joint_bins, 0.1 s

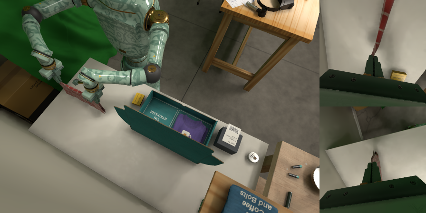R joints 99 33 -87 92 115 -107 4, 567 -158 943, 15 -1 -99, -99 1 -15, 2. L joints 98 27 -86 89 115 -108 7, 569 114 943, 15 0 -99, -99 1 -15, 2. Torso joints 267. Base. Camera 792 599 1864, -36 -17 -92, -46 89 2

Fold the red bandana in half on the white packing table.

125 130 127 135 120 132 131 0 125 130 127 134 121 131 131 0 128 128 128 128
